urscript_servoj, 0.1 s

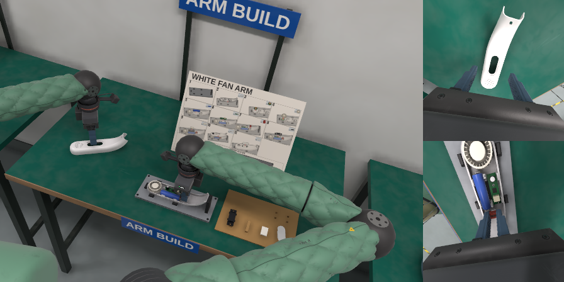R joints -48 84 42 134 83 -89 -8, 477 -494 36, -1 -1 -100, 74 -67 0, 14. L joints 93 -1 -97 72 95 -84 153, 804 -272 73, 0 0 -100, -99 16 0, 70. Torso joints 559. Base. Camera -143 -172 964, 61 -38 -69, -41 -90 13
servoj([-0.8317, 1.4710, 0.7311, 2.3464, 1.4408, -1.5510, -0.1316]) # right
rq_move(223) # right
servoj([1.6283, -0.0182, -1.6928, 1.2521, 1.6603, -1.4678, 2.6695]) # left
rq_move(94) # left
set_torso([0.559])
set_base([0.000, 0.000, 0.0000])

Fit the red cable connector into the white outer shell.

servoj([-0.8329, 1.4762, 0.7284, 2.3479, 1.4355, -1.5523, -0.1258]) # right
rq_move(188) # right
